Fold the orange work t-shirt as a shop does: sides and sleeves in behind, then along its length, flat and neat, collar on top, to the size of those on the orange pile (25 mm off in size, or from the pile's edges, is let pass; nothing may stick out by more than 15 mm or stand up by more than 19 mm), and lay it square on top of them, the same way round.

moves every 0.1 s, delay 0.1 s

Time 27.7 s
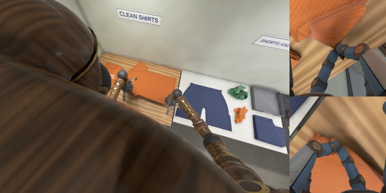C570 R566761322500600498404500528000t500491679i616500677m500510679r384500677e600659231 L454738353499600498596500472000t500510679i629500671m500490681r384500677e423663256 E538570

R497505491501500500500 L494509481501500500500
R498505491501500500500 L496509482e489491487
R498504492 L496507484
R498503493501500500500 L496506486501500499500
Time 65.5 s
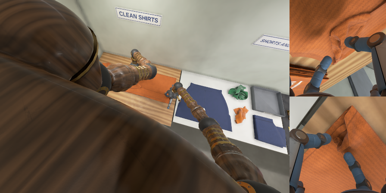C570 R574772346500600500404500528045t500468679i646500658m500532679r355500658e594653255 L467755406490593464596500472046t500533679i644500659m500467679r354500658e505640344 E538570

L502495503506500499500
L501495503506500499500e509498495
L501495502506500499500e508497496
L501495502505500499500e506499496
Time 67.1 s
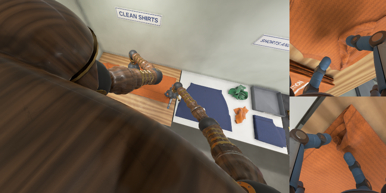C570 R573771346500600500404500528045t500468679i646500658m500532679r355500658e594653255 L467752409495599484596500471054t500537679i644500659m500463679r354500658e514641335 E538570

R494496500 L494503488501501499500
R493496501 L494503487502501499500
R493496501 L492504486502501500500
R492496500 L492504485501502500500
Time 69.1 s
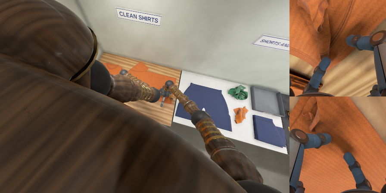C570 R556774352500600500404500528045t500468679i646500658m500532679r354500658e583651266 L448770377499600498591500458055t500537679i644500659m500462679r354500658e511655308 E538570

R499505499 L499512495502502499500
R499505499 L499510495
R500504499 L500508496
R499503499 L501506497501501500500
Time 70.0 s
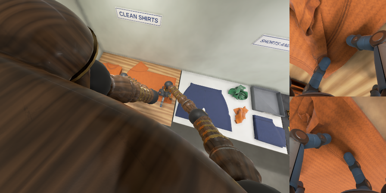C570 R555778353500600500404500528045t500468679i646500658m500532679r354500658e580651269 L448777375500600500589500455055t500537679i644500659m500462679r354500658e508657306 E538570

R503499498 L502499502
R504499498 L503499503
R504499498 L503499503
R504499498 L503499503
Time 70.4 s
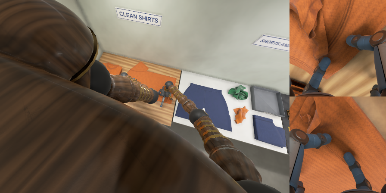C570 R556778353500600500404500528045t500468679i646500658m500532679r354500658e581651268 L448777377500600500589500455055t500537679i644500659m500462679r354500658e508657306 E538570

R505499497 L503499504
R505499497 L504499505
R506499497 L504499505
R507499497e505498503 L504499505
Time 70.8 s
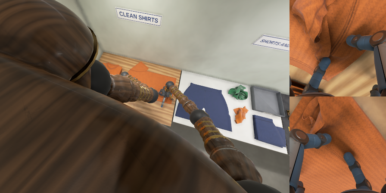C570 R558778352500600500404500528045t500468679i646500658m500532679r354500658e582651267 L450777379500600500589500455055t500537679i644500659m500462679r354500658e508657307 E538570

R507499497 L505499506
R507499498 L506499507
R507499497 L506499507
R508499497 L505499507
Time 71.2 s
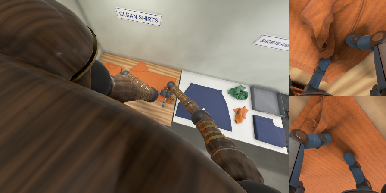C570 R561778352500600500404500528045t500468678i646500658m500533679r354500658e584650267 L452777382500600500589500455055t500537679i644500659m500462679r354500658e508656309 E538570

R508499497 L505499507
R508499497 L506499507
R508499497m499499500 L506499508
R509499497t500499501 L506499508
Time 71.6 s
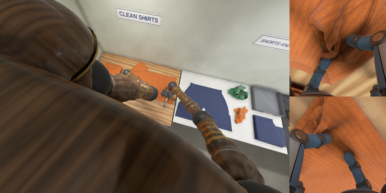C570 R565778351500600500404500528045t500468678i646500658m500533679r354500658e586651265 L454777386500600500589500455055t500537679i644500659m500462679r354500658e508656311 E538570

R509499497 L506499508
R508499497 L506499508
R507499497 L506498507
R508499497t500499500 L505499507
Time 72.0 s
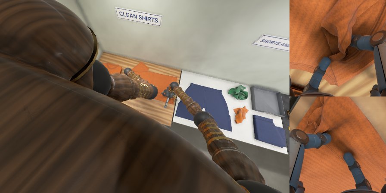C570 R568778350500600500404500528045t500468679i646500658m499533679r354500658e587651264 L457777390500600500589500455055t500537679i644500659m500462679r354500658e507655314 E538570

R508499497 L506499507
R507499497m501499500 L505499507
R507499497 L505499507
R507499497m501499499 L504499506
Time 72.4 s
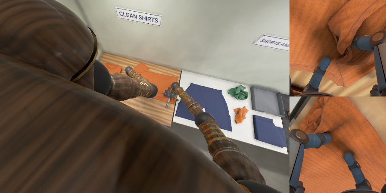C570 R571778350500600500404500528046t500467679i646500658m500533679r354500658e588651263 L459777394500600500589500455055t500537679i644500659m500462679r354500658e507655316 E538570

R506499497 L504499505
R506499497 L504499504
R505499497 L504498504
R505499498m500499500 L503499504
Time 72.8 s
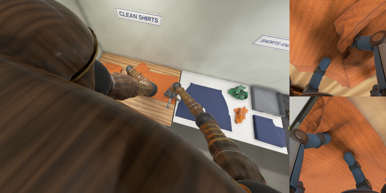C570 R574778349500600500404500528046t500467679i646500658m500532679r354500658e590651262 L461777396500600500589500455055t500537679i644500659m500462679r354500658e506654318 E538570

R504499498 L503499503
R504499498t500500499 L502499502
R503499498 L502498502
R502499498m499498499
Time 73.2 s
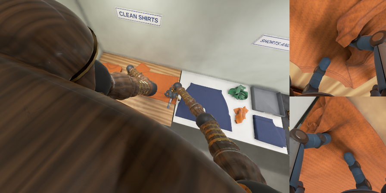C570 R575778349500600500404500528046t500468678i646500658m500533679r354500658e590651262 L462777398500600500589500455055t500537679i644500659m500462679r354500658e506654319 E538570

Rt500500501
hold
Rt500501500i500500501m500496499
Rt500504498i495500504m500491497r505500504
Ri493500506m500493497r508500506 L501499499
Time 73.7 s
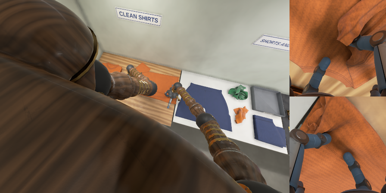C570 R576778349500600500404500528043t500469679i647500657m500531678r355500658e590651262 L462777399500600500589500455055t500537679i644500659m500462679r354500658e506654320 E538570

Rt500502499i492500507m500497499r508500506 L502498501
Rt500499501i498500501r507500505 L502497502
Ri502500498m500501501 L502496503
Rt500498501i504500497m500501501 L503496504
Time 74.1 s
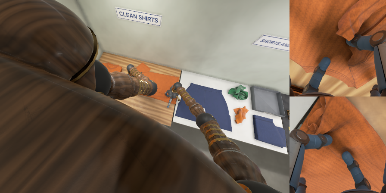C570 R576778349500600500404500528037t500470678i635500667m500527677r364500665e590651262 L463776400500600500589500455055t500537679i644500659m500462679r354500658e506654320 E538570

Ri507500495r499500500 L504496504500501500500
Ri507500494r497500498 L505495504
Ri505500496r496500497 L505495506
Ri505500496r496500497 L505495507
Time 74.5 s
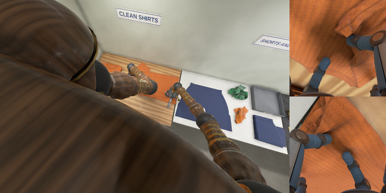C570 R576778349500600500404500528040t500469678i638500665m500528678r363500665e590651262 L464775402500600500589500454055t500537679i644500659m500462679r354500658e507653321 E538570

Rr496500497 L505495506500501500500
Ri503500497m500501500r497500498 L505495507
Ri502500498r498500498 L505496507501501500500e501495510
Rr498500499 L506497507e501495510
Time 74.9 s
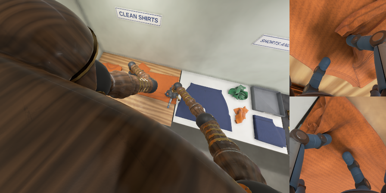C570 R576778349500600500404500528041t500469678i641500662m500529678r358500661e590651262 L467773406500600500588500453055t500537679i644500659m500462679r354500658e507652324 E538570

L507497508500501500500
Rr499500499 L507497509
L507497509500501500500
Ri504500496 L508498509
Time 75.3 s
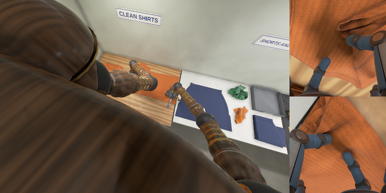C570 R576778349500600500404500528041t500469678i641500662m500530678r357500660e590651262 L470773410500600500588500452055t500537679i644500659m500462679r354500658e507650327 E538570

L507499509501501500500
L507499508
L506499508500501500500
L506499509
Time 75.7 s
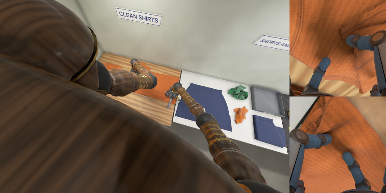C570 R576778349500600500404500528041t500469678i640500663m500530678r357500660e590651261 L473773414500600500587500451055t500537679i644500659m500462679r354500658e506649330 E538570

L506500509501501500500
L505500508501501500500
L506499507500501499500
Rr499500500 L505499507
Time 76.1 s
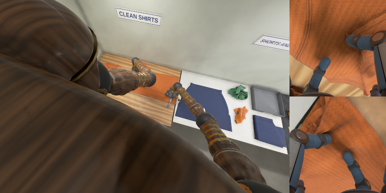C570 R576778349500600500404500528041t500469678i639500663m500530678r357500660e590651261 L475773419500600500586500450055t500537679i644500659m500462679r354500658e504648334 E538570

L505499507501501500500
L504499506
L504500505500501500500
L503500504
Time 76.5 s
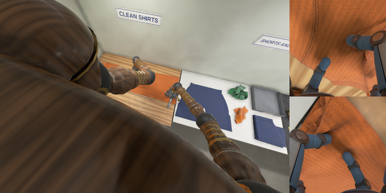C570 R576778349500600500404500528041t500469678i639500663m500530678r356500659e590651261 L477774422500600500586500449055t500537679i644500659m500462679r354500658e503646337 E538570

L502499504
L502499503
L502499502
hold
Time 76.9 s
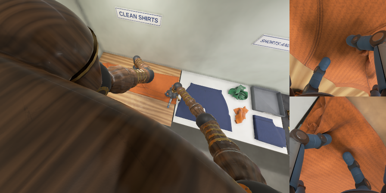C570 R576778349500600500404500528041t500469678i639500663m500530678r356500659e590651261 L478774424500600500586500448055t500537679i644500659m500462679r354500658e501646340 E538570

L501498499
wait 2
R500499498500500499500
R500499498499500497500
R500500499499500497500
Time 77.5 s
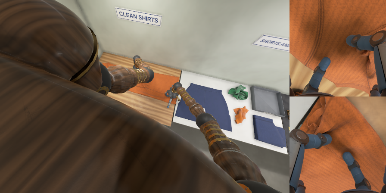C570 R576778349500600500404500528041t500469678i639500663m500530678r356500659e590651261 L478774425500600500586500448055t500537679i644500659m500462679r354500658e501645341 E538570

R500500499500500497500
hold
hold
hold
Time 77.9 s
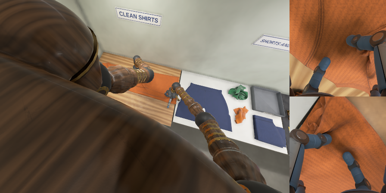C570 R576778349504600499404504528041t500469678i639500663m500530678r356500659e589651263 L478774425500600500586500448055t500537679i644500659m500462679r354500658e501645340 E538570

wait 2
R501499498t500498501i505500496m500502501
R503498498t500487501m500513501r499500499
R503498497t500475501i505500496m500526501r498500498
R503499497t500476500i504500496m500529500
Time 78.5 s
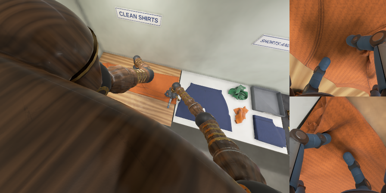C570 R576778349504600499404504528049t500465679i642500661m500533679r356500659e589651262 L478774425500600500586500448055t500537679i644500659m500462679r354500658e501645340 E538570

R503500497t500479499m500525499
R504499498t500485499i503500497m501519499
R503499498t500489499i505500496m501514499
R503499497t500493500m501510500
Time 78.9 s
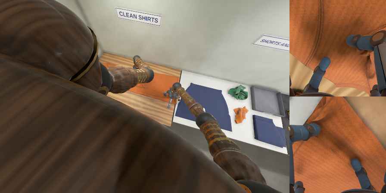C570 R577778348504600499404504528104t500438678i643500661m500562678r354500658e590651262 L478774425500600500586500448055t500537679i644500659m500462679r354500658e501645341 E538570

R504499497t500503500i502500498m500495500r501500501
R504499497t500514499i496500503m500479498r506500505
R504499497t500523496i493500506m500465493r507500506
R503499497t500523494i492500506m500466490r508500506
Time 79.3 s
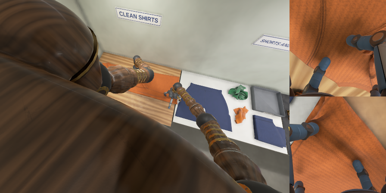C570 R579778348504600499404504528101t500440678i645500658m500561678r356500659e591651261 L478774425500600500586500448055t500537679i644500659m500462679r354500658e501645340 E538570

R503499498t500515497i492500506m500481495r508500506
R503499498t500489505i506500495m500517507r493500494
R503498498t500479506m500529509
R503498497t500479504m500527506
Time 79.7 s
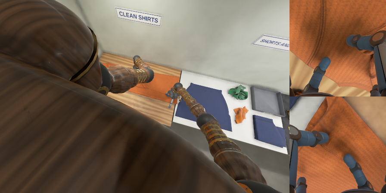C570 R580778347504600499404504528057t500458675i638500664m500535673r362500664e591651261 L478774425500600500586500448055t500537679i644500659m500462679r354500658e500645341 E538570

R503499497
R503499498t500493500m500508500
R503499498t500495500
R504499497m500504500
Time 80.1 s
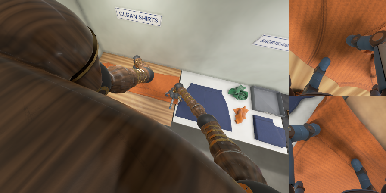C570 R581778347504600499404504528101t500440679i646500658m500560679r354500658e592651260 L478774425500600500586500448055t500537679i644500659m500462679r354500658e501645341 E538570

R504499497t500497500
R503499498
R501499498m499502500
hold
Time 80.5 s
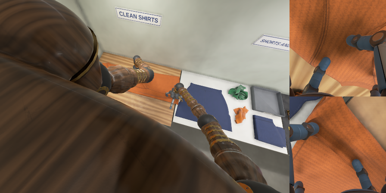C570 R583778347504600499404504528106t500437679i646500658m500563679r354500658e592651260 L478774425500600500586500448055t500537679i644500659m500462679r354500658e500645341 E538570

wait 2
L501498498500501500500t500499500i502500498m500501500
R500498498 L502497496t500495500m500506500
R500497498m501501501 L502496495m500510500
R500497498t500499500 L502496494t500495500m500505500
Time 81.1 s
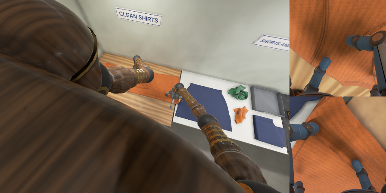C570 R583778347504600499404504528107t500437679i646500658m499563679r354500658e593651259 L479774424500600500585500447052t500536679i644500660m500464679r354500658e501645340 E538570

R500497498m501499500 L502496494500501500500t500495500m500505500
R500497498500500501500 L503495494t500498499m500503499
R500497499 L503495493t500491496i500500499m500514494r503500502
R500496499t500500501 L503496493500501500500t500497499i502500498m500504498r501500500
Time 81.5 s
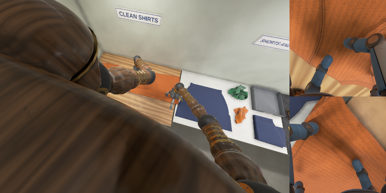C570 R583777347504600499404504528107t500437679i646500658m500563679r354500658e593651259 L480772423500600500585500447039t500530679i643500660m500471679r354500658e503646337 E538570

L501497495t500493497i501500499m500510495r502500502
L501498497t500503502i505500495m500494503r497500498
R500499498 Lt500500501i504500496m500500501r500500501
Lt500496498i500500499m500507497r504500503
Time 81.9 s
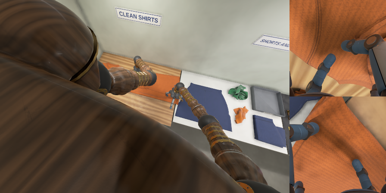C570 R583776347503600499404504528106t500437679i646500658m500563679r354500658e593651259 L481772421500600500584500446024t500524676i641500662m500480675r355500658e505646335 E538570

Rt500500499 Lt500502501i503500497m500495502r499500499
Lt500504502i503500497
Rt500506500m500494500 L501497497i505500496
R500497498t500512500m500489500 L503496494501501500500e506498498
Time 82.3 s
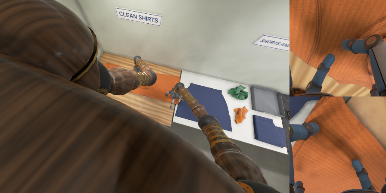C570 R583776347504600499404504528106t500438679i646500658m500563679r354500658e593651259 L481772421500600500584500446031t500526678i637500665m500476677r355500659e505646335 E538570

R500496498t500512500m500488500 L504495492i506500495e508499495
R501496498t500512500m500488500 L505494490500501500500i505500496
R501496498t500512500m500488500 L504495490i505500496
R501496498500500501500t500512500m500488500 L504496490500501500500
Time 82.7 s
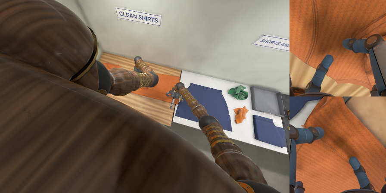C570 R583775347504600499404504528079t500452679i646500658m500550679r354500658e594651258 L482770419500600500583500445036t500528679i643500661m500472678r354500658e508646332 E538570

R501496498t500512500m500488500 L505496489500502500500
R501496499t500512500m500488500 L505496488i502500498
R502496498t500505500m500488500 L506497487500501500500
R503496498t500505500m500494500e505497502 L506497487500501500500
